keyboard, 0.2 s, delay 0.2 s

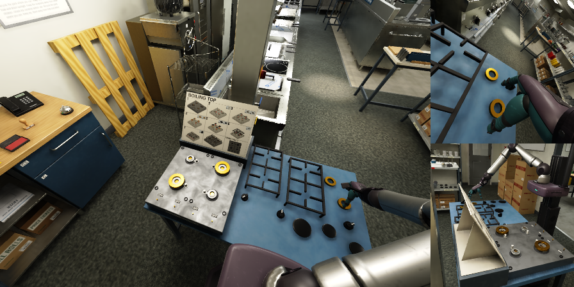R 650 794 353, 0 100 0, 50 0 86, 95, tips 15 -8 124, 24 102 126, 6 102 126, -10 40 66, -21 39 60. Base. Camera 886, 0 75 66, 100 0 0

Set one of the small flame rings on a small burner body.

> d2 f14
